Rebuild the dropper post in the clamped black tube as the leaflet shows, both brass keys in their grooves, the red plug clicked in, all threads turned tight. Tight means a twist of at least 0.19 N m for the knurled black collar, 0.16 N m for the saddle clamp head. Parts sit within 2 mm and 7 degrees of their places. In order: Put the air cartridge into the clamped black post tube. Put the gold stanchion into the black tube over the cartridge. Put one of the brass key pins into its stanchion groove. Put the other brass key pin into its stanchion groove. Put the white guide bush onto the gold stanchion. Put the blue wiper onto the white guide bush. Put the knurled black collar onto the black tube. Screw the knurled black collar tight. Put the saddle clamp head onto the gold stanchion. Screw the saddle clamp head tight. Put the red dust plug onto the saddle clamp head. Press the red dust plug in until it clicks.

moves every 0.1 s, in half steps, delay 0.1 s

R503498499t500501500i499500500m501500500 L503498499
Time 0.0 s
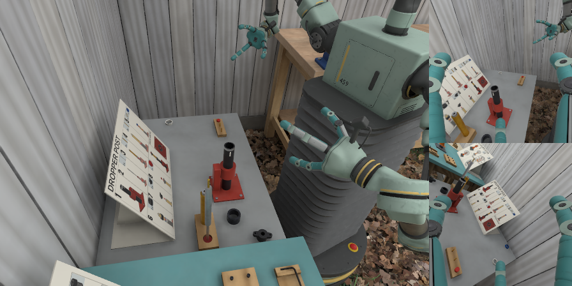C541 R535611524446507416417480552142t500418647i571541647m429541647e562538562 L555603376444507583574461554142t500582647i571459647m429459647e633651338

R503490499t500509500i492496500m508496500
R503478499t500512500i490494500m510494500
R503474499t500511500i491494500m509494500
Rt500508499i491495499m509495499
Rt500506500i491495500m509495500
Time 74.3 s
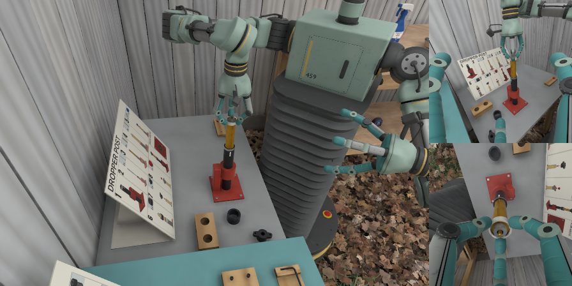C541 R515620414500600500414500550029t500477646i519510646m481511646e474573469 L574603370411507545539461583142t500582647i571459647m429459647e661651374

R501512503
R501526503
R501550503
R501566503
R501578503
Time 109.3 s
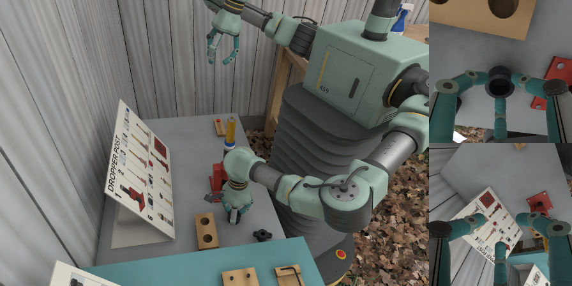C541 R503597466471595492556511418050t500467646i529516646m471516646e507568534 L520691381500600500423500564038t500526646i524486646m476486646e569613333

L501434503501478503500t500488495e502478489
L503418507501456506500e505474486
L503402509503430509500
L504388512504408512500
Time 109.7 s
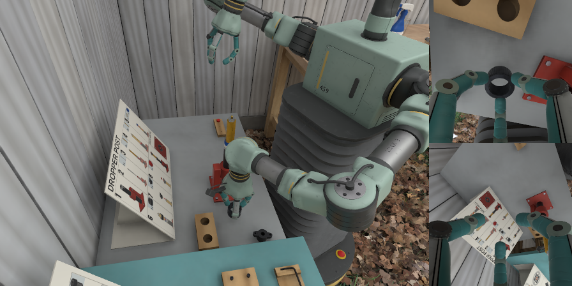C541 R503597466471595492556511418050t500467646i529516646m471516646e507568534 L520683381499600500418499557038t500526646i524486646m476486646e569609332

L503378514507394514500
L502372516509386516500
L502368516512384515500
L502368516514382515500
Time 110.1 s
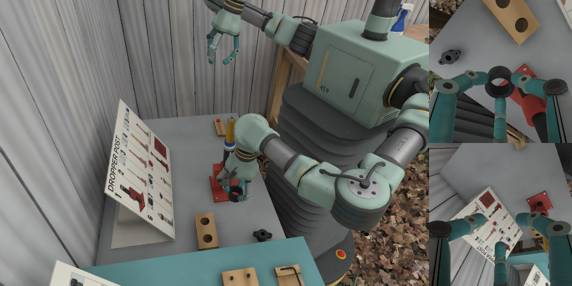C541 R503597466471595492556511418050t500467646i529516646m471516646e507568534 L520662383490599501401490499038t500526646i524486646m476486646e570603329

L502368516516382516500
L502368516520382516500
L503368517523384516500e486466510
L503368517526384515500e486456510
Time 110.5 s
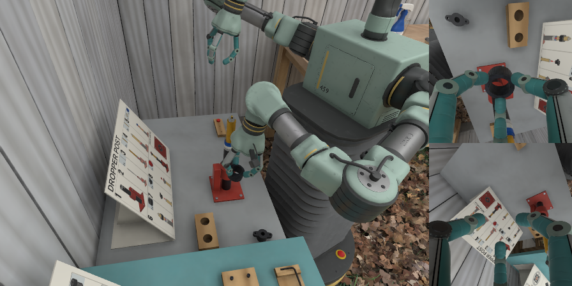C541 R503597466471595492556511418050t500467646i529516646m471516646e507568534 L519642386481598500423485438038t500526646i524486646m476486646e569597328

L503370517528384516500e485438512
L502372518529384515500e485422514
L500376524531384511500e485414519
L500388536532386502500e476416535
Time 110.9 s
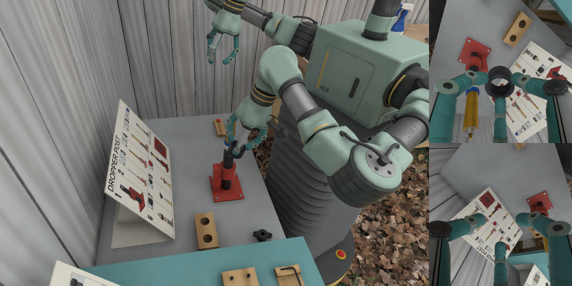C541 R503597466471595492556511418050t500467646i529516646m471516646e507568534 L519624388473596500469491405038t500526646i524486646m476486646e567588330

L496402553532386492500e465418556
L491422571530388481500e452430578
L486442589525390471500e443438599
L485458594519398465500e442450611
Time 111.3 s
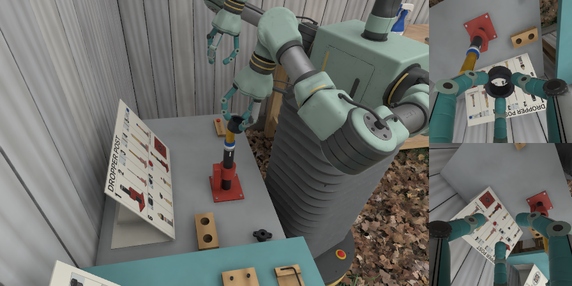C541 R504597466471595492556511418050t500467646i529516646m471516646e507568534 L518606397477597499538508408038t500526646i524486646m476486646e563575337

L487472590513410463500
L492488572507430468500
L495506550505452479500
L499516526502472489500
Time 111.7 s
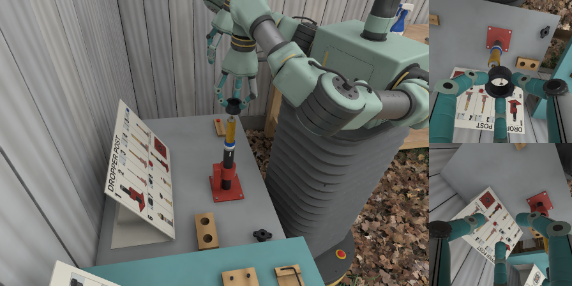C541 R503597467471595492556511418050t500467646i529516646m471516646e507568533 L516602410495600500575504434038t500526646i524486646m476486646e554568354

hold
hold
L503500499
hold
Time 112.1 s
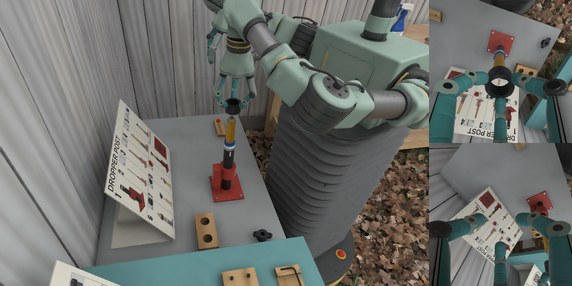C541 R503597466471595493556511418050t500467646i529516646m471516646e507568533 L516605413500600500582500443038t500526646i524486646m476486646e552570358

hold
L502514501
L502534501
L502566501
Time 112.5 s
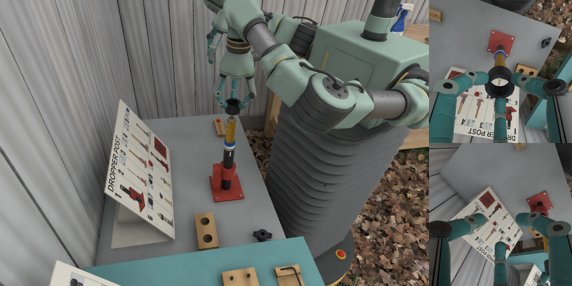C541 R503597467471595492556511418050t500467646i529516646m471516646e507568533 L515606413500600500582500443038t500526646i524486646m476486646e552570358

L503590499
L504604498
L504608498500500500500
L504598498
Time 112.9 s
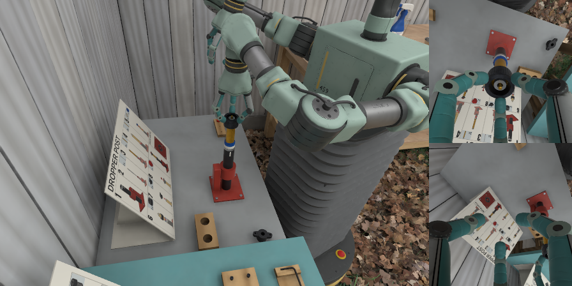C541 R503597466471595492556511418050t500467646i529516646m471516646e507568533 L515620413500600500582500443038t500526646i524486646m476486646e551580357

L504586501
L504570501
L504558501
L503546499500500500500
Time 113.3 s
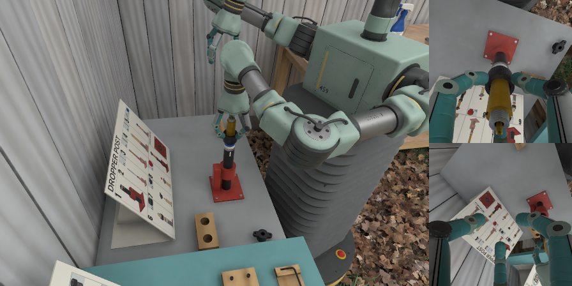C541 R503597466471595492556511418050t500467646i529516646m471516646e507568533 L515634413500600500582500443038t500526646i524486646m476486646e551591356

L503534499
L503522499
hold
hold
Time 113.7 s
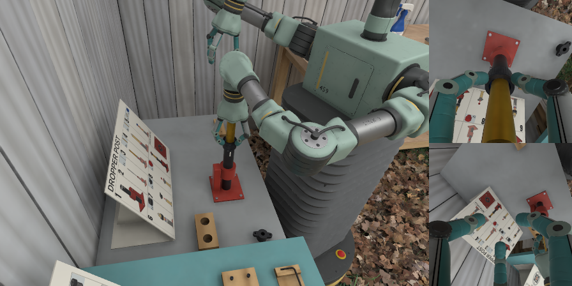C541 R503597466471595492556511418050t500467646i529516646m471516646e507568533 L515640413500600500582500443038t500526646i524486646m476486646e551596355

hold
L503500499500526500500
L503500499500554500500
L501500498500594500500e499480497
L501498498500624500500
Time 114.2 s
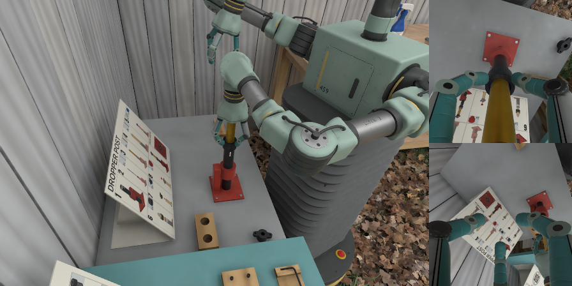C541 R503597466471595492556511418050t500467646i529516646m471516646e507568533 L515640413500600500576500435038t500526646i523486646m476487646e552596355

L501500498500644500500
L501500498500654500500
L500500500500654500500
L500498500500656500500
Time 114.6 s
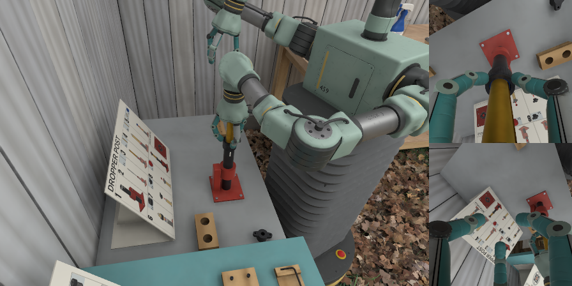C541 R504597466471595492556511418050t500467646i529516646m471516646e507568533 L515640413500600500516500401038t500526646i523486646m476487646e552590354

L500500500500656500500e501468498
L500500500500656500500
L502500501500654500500
L502500501500654500500
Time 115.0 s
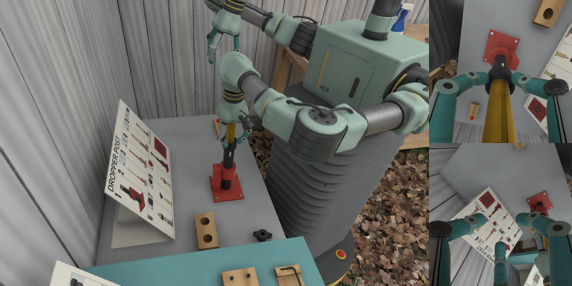C541 R504597466471595492556511418050t500467646i529516646m471516646e507567534 L515640413500600500436500423038t500526646i524486646m476487646e552584354

L502500501500656500500
L502498501500656500500
L502498501500656500500
L503500502500654500500e501478506
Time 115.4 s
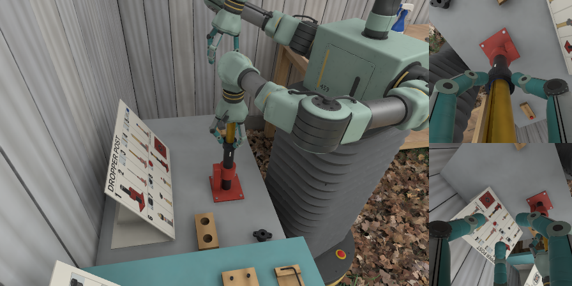C541 R503597466471595492556511418050t500467646i529516646m471516646e507567534 L515640413500600500400500497038t500526646i524486646m476486646e552578354

L504500501500654500500
L504500501500656500500
L504498501500656500500i485510493m517508493
L504498501500656500500
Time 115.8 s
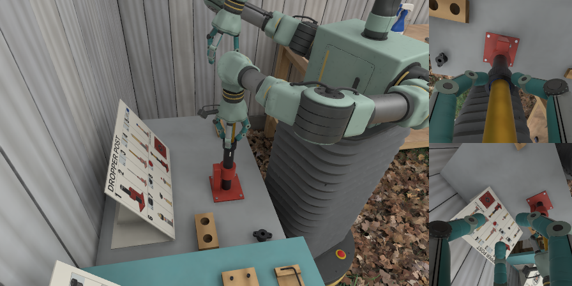C541 R503597466471595492556511418050t500467646i529516646m471516646e507568534 L515640414500600500431500573038t500526646i523486646m476486646e553573355

L504498501500656500500
L503500499500656500500
L503500499500656500500
L503500499500654500500e501488506
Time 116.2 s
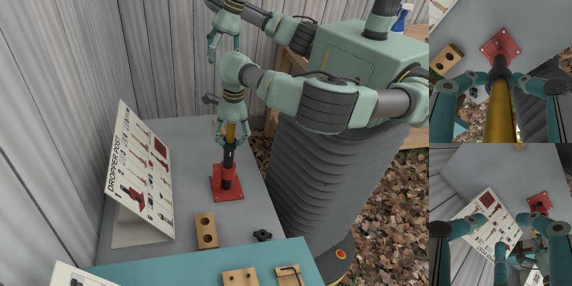C541 R503597466471595492556511418050t500467646i529516646m471516646e507567534 L515640414500600500499500600038t500526646i524486646m476486646e553569356

L504500498500654500500
L503500499500654500500
L504498498501656498500
L503500499501652498500
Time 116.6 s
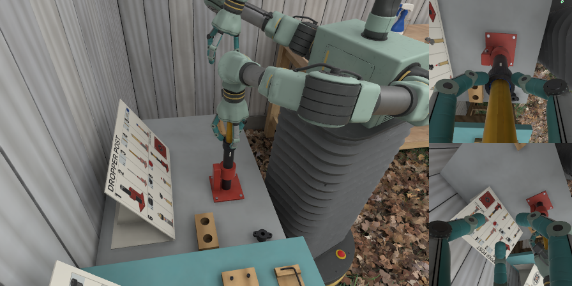C541 R504597466471595492556511418050t500467646i529516646m471516646e507568533 L515640414500600500581500559038t500526646i524486646m476486646e553566357

L503500499500634500500
L503500499500608500500
L503500499502570501500
hold
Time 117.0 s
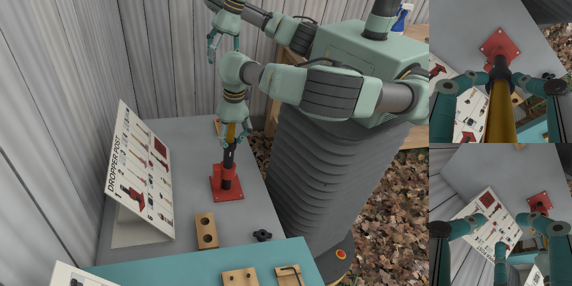C541 R504597466471595492556511418050t500467646i529516646m471516646e507568533 L515640414500600500599500487038t500526646i524486646m476486646e554563357

L503500499500514500500
hold
hold
hold
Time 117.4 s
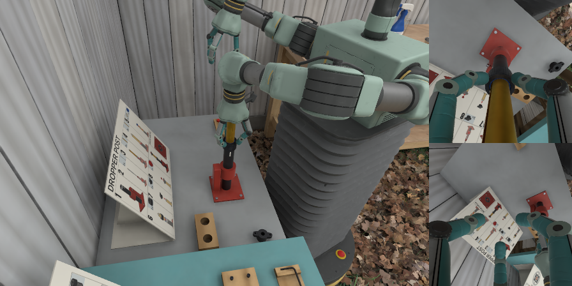C541 R503597466471595492556511418050t500467646i529516646m471516646e507568533 L515640413500600500596500472038t500526646i524486646m476486646e554563357

Lt500494498i492505497m509504497
Lt500499500i499500500m501500500
Lt500501500i501499500m499499500
Lt500503500i502499500m498499500
Li502499500m498499500
Lt500502500i502499500
L503498499m499499500
Lt500502500
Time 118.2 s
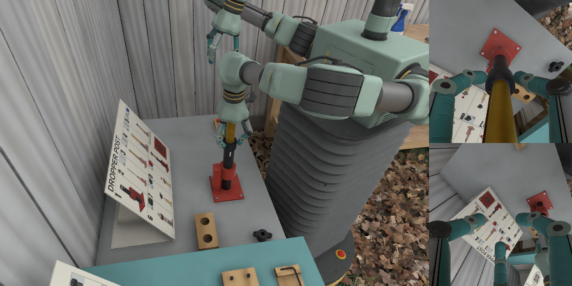C541 R503597466471595492556511418050t500467646i529516646m471516646e507568533 L515640414500600500596500471045t500530646i527484646m473485646e554563358

L503498499500488500500
L503498499500466500500i501500500
L503498499500432500500t500501500
L503498499500398500500
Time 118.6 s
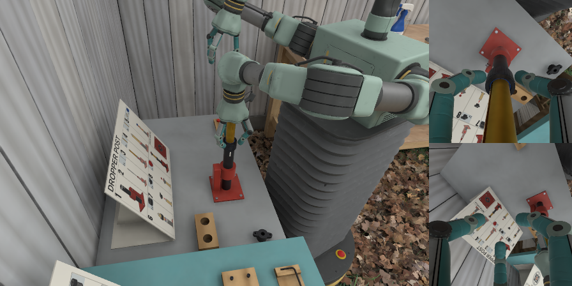C541 R503597466471595492556511418050t500467646i529516646m471516646e507568533 L515640414500600500598500480047t500532646i528484646m472484646e554563358

L503498499500372500500e497522493
L503498499500358500500
L503498499500354500500
L503498499499352502500
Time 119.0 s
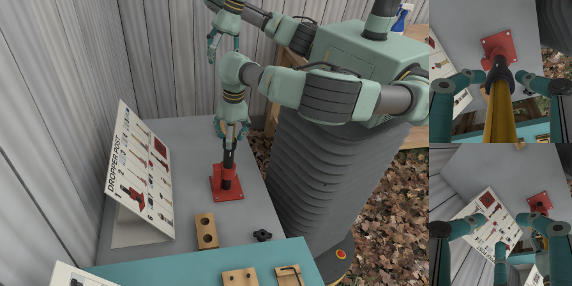C541 R503597466471595492556511418050t500467646i529516646m471516646e507568533 L515640414501600500589499546048t500532646i528484646m472484646e554565357

L504498498499352502500
L504498498499352502500
L503498499500354500500
L501498498500352500500e495528497
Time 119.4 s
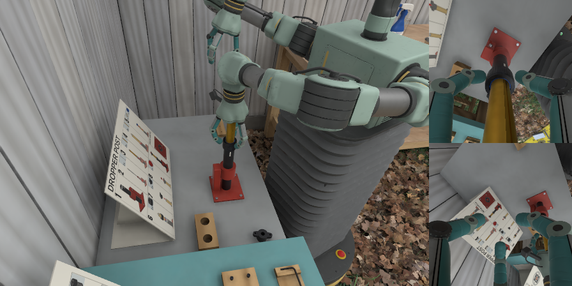C541 R503597466471595492556511418050t500467646i529516646m471516646e507568533 L515640414500600500528500596048t500532646i528484646m472484646e553568356

L501498498500352500500
L503498499499352502500
L503498499499352502500
L504500501499354502500
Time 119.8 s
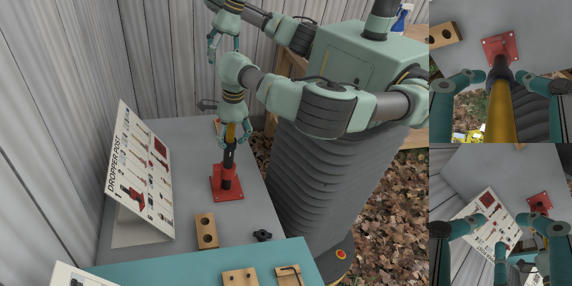C541 R503597466471595492556511418050t500467646i529516646m471516646e507568533 L515640413500600500450500587048t500532646i528484646m472484646e553571355

L503500499500352500500
L503498499500352500500e495538497
L503498499500352500500
L503498499500352500500
